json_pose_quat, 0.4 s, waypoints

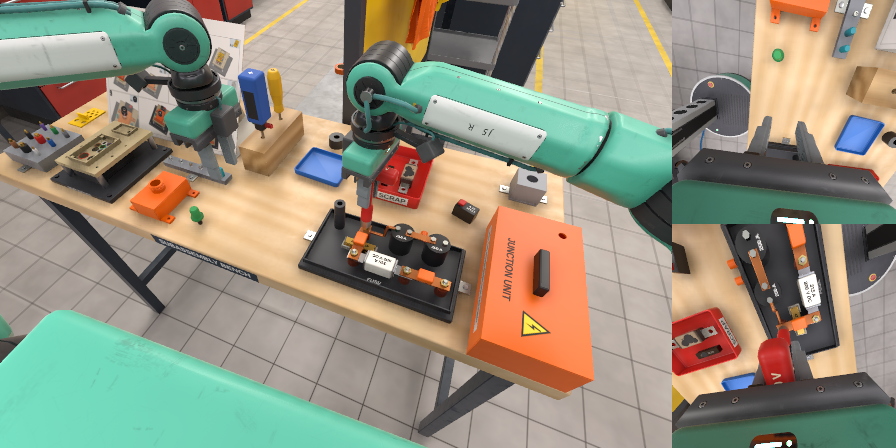R 529 105 132, 0 0 -100, -98 21 0, 21. L 482 355 170, 0 0 -100, 100 -7 0, 34. Base. Camera 128 27 541, 60 20 -77, 32 -95 0
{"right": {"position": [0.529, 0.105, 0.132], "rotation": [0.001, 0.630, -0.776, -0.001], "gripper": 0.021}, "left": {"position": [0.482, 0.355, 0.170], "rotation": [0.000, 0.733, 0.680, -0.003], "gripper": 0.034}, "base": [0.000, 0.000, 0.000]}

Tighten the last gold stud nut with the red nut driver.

{"right": {"position": [0.528, 0.103, 0.132], "rotation": [0.002, 0.920, -0.393, 0.000], "gripper": 0.000}, "left": {"position": [0.482, 0.355, 0.169], "rotation": [0.000, 0.736, 0.677, -0.004]}}
